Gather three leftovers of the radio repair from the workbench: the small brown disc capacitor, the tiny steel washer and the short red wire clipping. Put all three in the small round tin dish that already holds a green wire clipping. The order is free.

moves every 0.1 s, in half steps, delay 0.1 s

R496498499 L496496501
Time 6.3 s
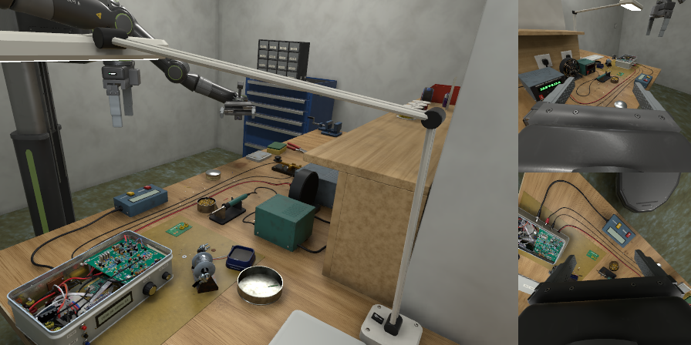C522 R419553446500600500484500599110e374480391 L483570555504507400400504497110e414536604

R498498500
R502498500501500496500
R512498504501498492500
R521500505504496488500
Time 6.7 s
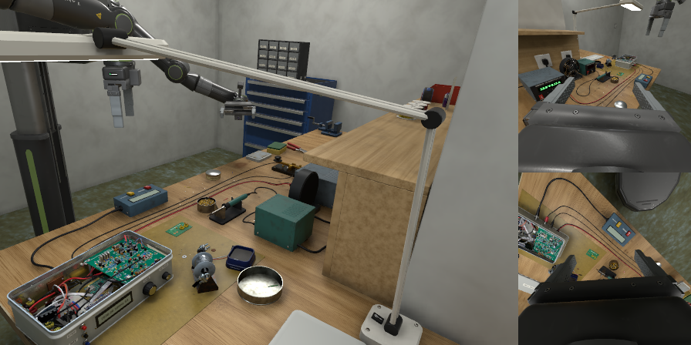C522 R420553446501600500484500599110e374480391 L483570555504507400400504497110e414536604

R532502505505494483500
R542500506506492477500
R551498508506492473500
R559496509505490468500
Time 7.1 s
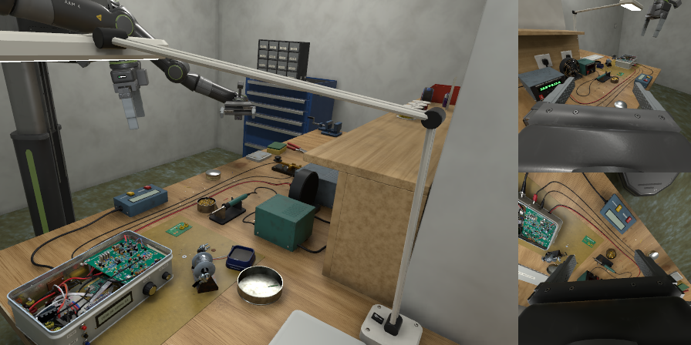C522 R430554447518598505478499597110e373484391 L483570555504507400400504497110e414535604

R567492510506488462500
R573486509506486458500
R577480510503484454500
R579472510501482452500
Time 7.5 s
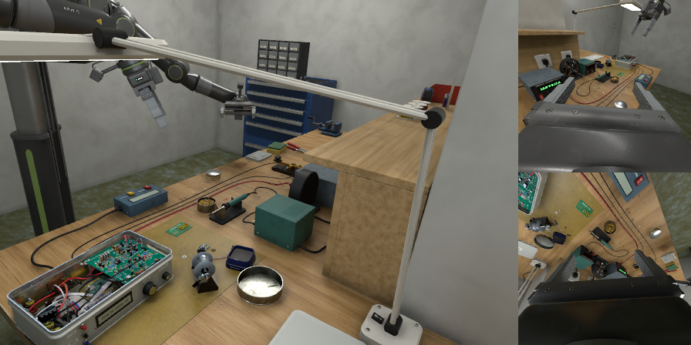C522 R445552449542590512469502595110e371489391 L483570555504507400400504497110e414535604

R579464512498478447500
R577456512495476443500
R573448513493476440500
R565444514487476439500
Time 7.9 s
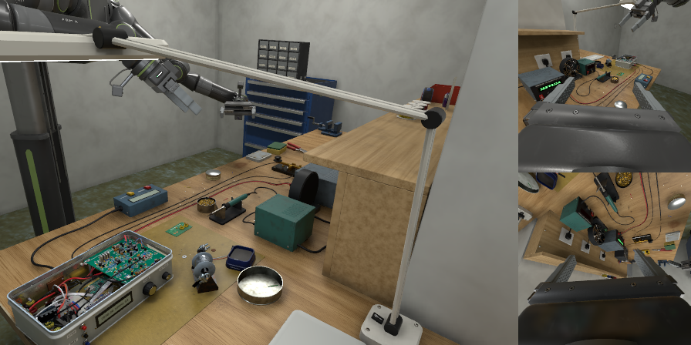C522 R465543452575563521457523587110e368500392 L483570555504507400400504497110e414536604

R554440516483474437500
R544438519477472436500
R529440523471470435500
R516444529467470436500
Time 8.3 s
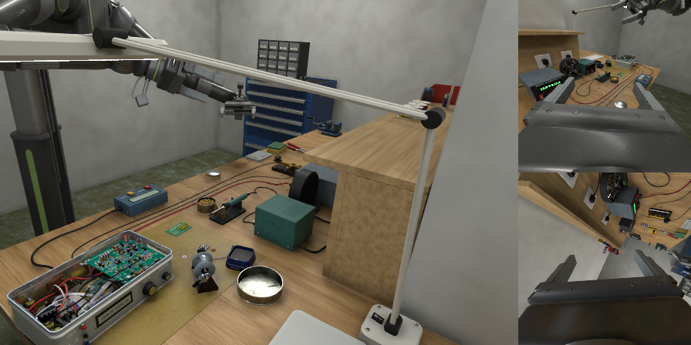C522 R475532455590531530457553573110e366509395 L483570555504507400400504497110e414536604

R503454535465472438500
R494464538461474439500
R492474537456476443500
R492484537452478446500
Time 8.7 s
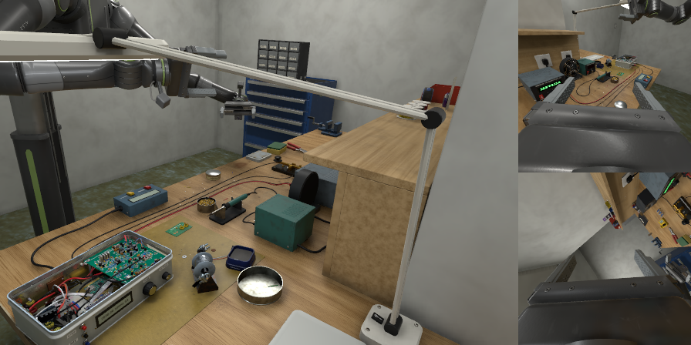C522 R476523463589500546477586545110e364522400 L483570555504507400400504497110e414536604

R492496537451482450500
R494510538448484454500
R498524538445484459500
R500538540445486463500
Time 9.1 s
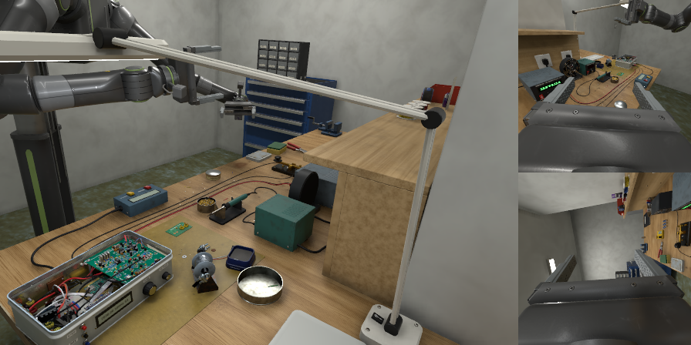C522 R476524471579489560509599506110e365533407 L483570555504507400400504497110e414536604

R500552540444486467500
R502562539443486473500
R505570535443486477500
R508578529442486481500
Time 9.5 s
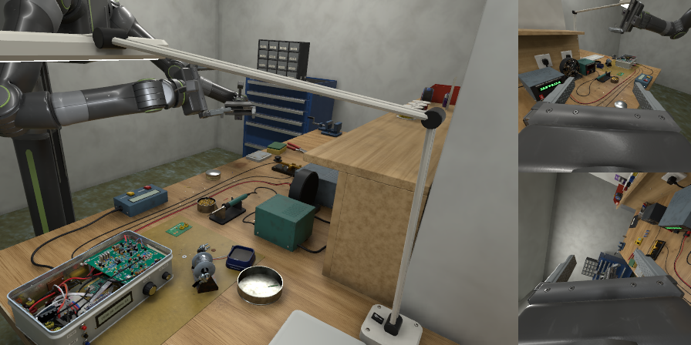C522 R477536480570500571533589467110e369543416 L483570555504507400400504497110e414536604

R508584526442488485500
R509588520443488489500
R510588514446488494500
R509586509448488496500
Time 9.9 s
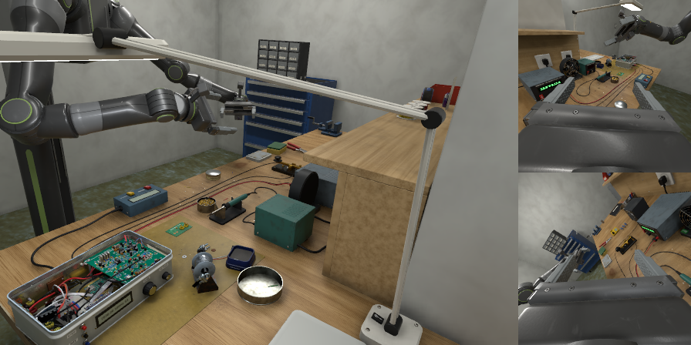C522 R479556485564524573546563438110e373550425 L483570555504507400400504497110e414536604

R507584505450490498500
R506578501451490501500
R503574496455492503500
R503568494459492504500
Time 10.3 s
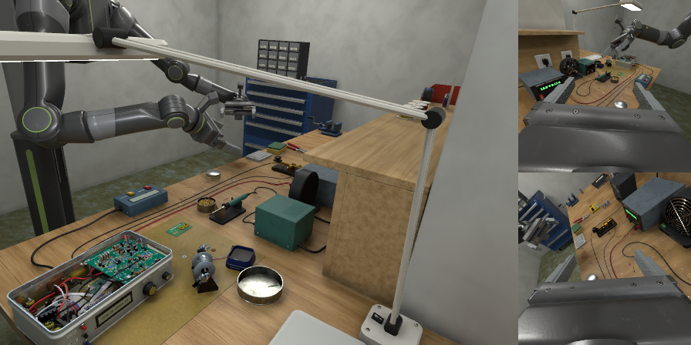C522 R482574486559550564553536423110e378555433 L483570555504507400400504497110e414536604

R501562492461492506500
R500554490465494507500
R498548490469494507500
R496540489471494508500
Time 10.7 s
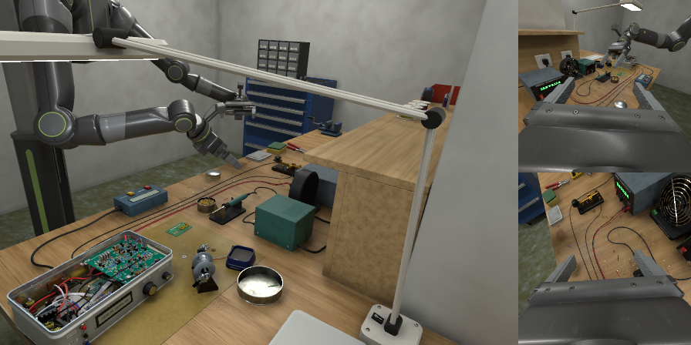C522 R482588483553569550556516419110e381558441 L483570555504507400400504497110e414536604

R496534489475496506500
R495528491479498505500
R495522493483498506500
R495516495487498506500
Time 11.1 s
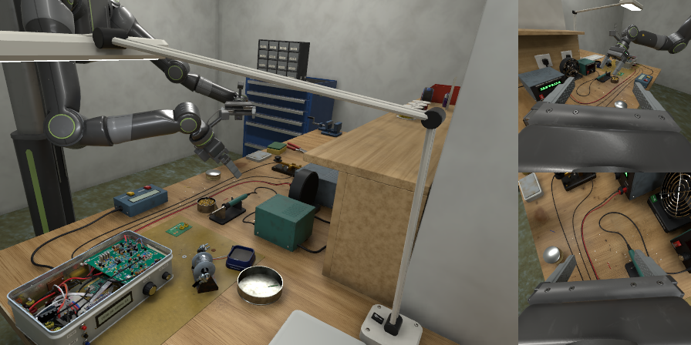C522 R482596481548579538558504419110e383560446 L483570555504507400400504497110e414536604

R496510497489498504500
R496506497
R496502497496500499500
R498500500498500500500
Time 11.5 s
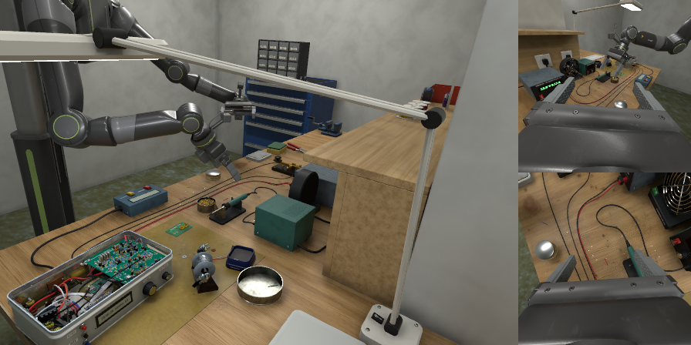C522 R481599480545583533559501419110e385561448 L483570555504507400400504497110e414536604

R498498502
hold
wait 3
R496496501
hold
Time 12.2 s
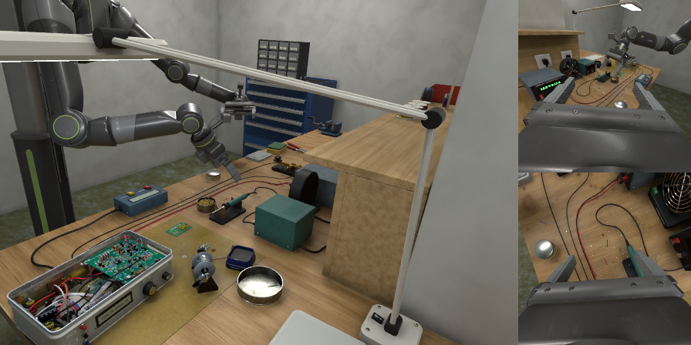C522 R481599480545583533559500419110e384561448 L483570555504507400400504497110e414536604

R498496502
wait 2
R498498502500500500460
R498498502500500500460
R498498502500500500460
hold
R498498502500500500460
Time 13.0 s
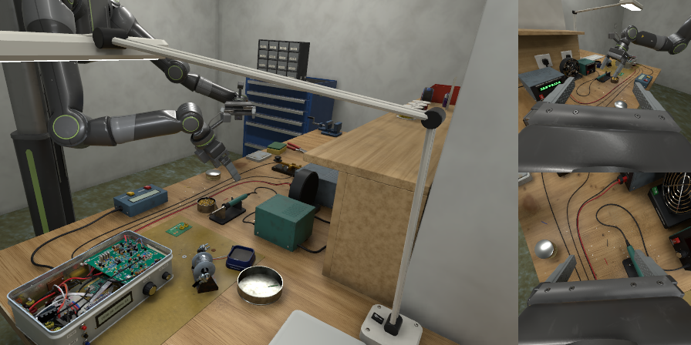C522 R481598480545583533559500419107e384561448 L483570555504507400400504497110e414536604

R498498502500500500460
R498498502500500500460
R498498502500500500460
R498498502500500500467
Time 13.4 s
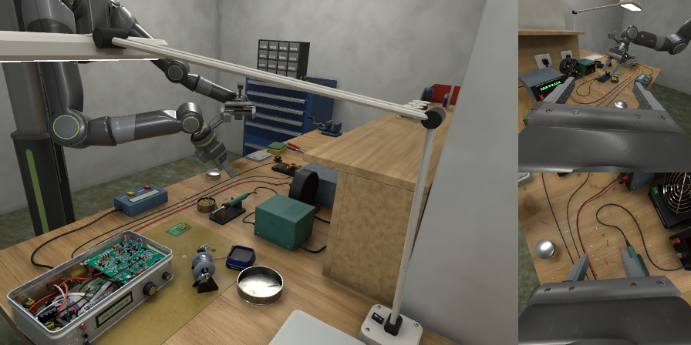C522 R481598480545583533559500419053e385561448 L483570555504507400400504497110e414536604

hold
hold
hold
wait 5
R496512499
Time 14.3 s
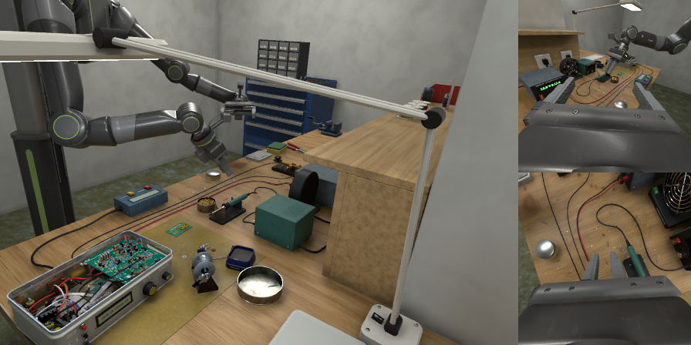C522 R481598480545583533559501419020e385561448 L483570555504507400400504497110e414536604

R496528499
R498544502
R497552504
R498548502498500498500
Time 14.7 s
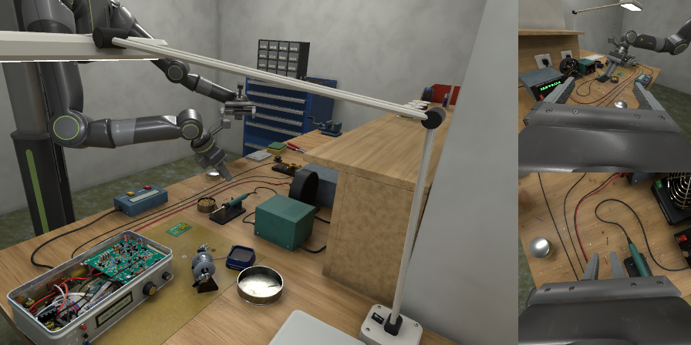C522 R481606480545583533559501419020e384562451 L483570555504507400400504497110e414536604

R498540500
R498530502500500500500
R498522502
R498510502
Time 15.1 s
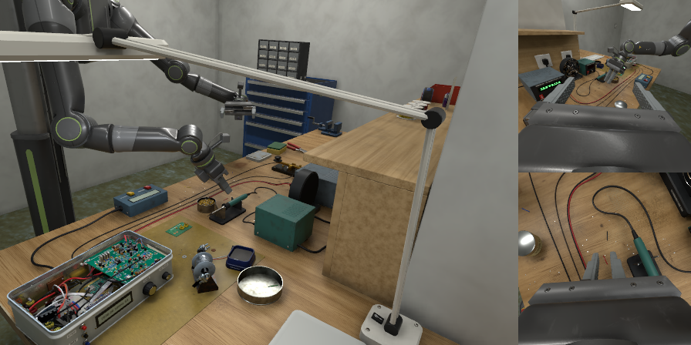C522 R481614480545583533559500419020e383563453 L483570555504507400400504497110e414536604

hold
hold
hold
R498498500
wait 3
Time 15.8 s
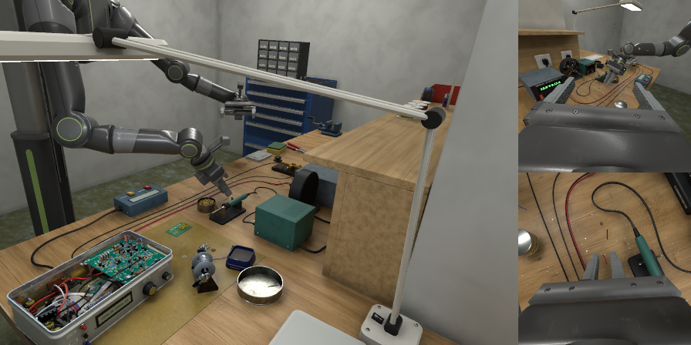C522 R481616480545583533559500419020e383563453 L483570555504507400400504497110e414536604

R500502502
R502506502
R502508502
R500508502
R499508504
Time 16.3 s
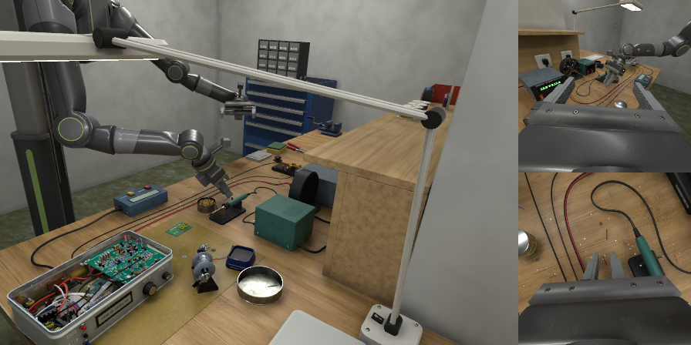C522 R482617480545583533559500419020e384563454 L483570555504507400400504497110e414536604

R498508502
R498506502
R498504502
R498502502
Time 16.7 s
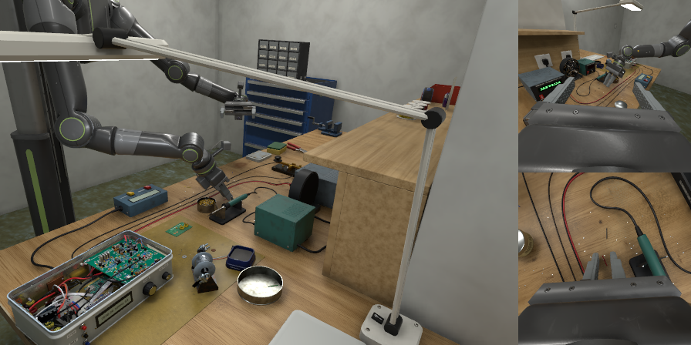C522 R482619480545583533559500419020e384563455 L483570555504507400400504497110e414536604

R498502500
R498502500
R498502502
R498504502
